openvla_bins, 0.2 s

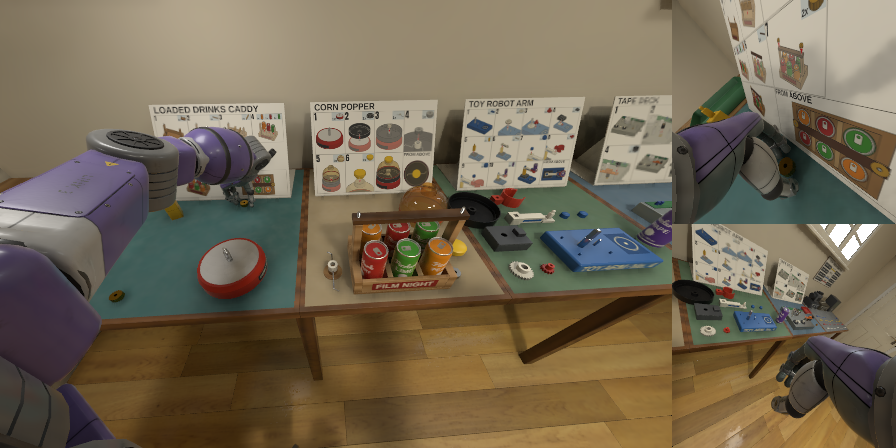R 498 160 142, 0 72 69, 75 -45 47, 22, tips 15 28 125, 23 65 125, 6 65 125, -10 40 66. L -308 -74 749, 0 72 69, 94 23 -24, 40, tips 15 -20 124, 24 -74 125, 6 -74 125, -10 -40 66. Base. Head 29 44. Camera 482, 0 -72 -69

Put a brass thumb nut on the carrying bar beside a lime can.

128 128 128 128 128 128 57 128 128 128 128 128 128 128 128 128 128 128 128 128 128 128 128 128 128 81 128 124 128 128 132 128 128 132 128 128 128 128 128 128 128 128 128
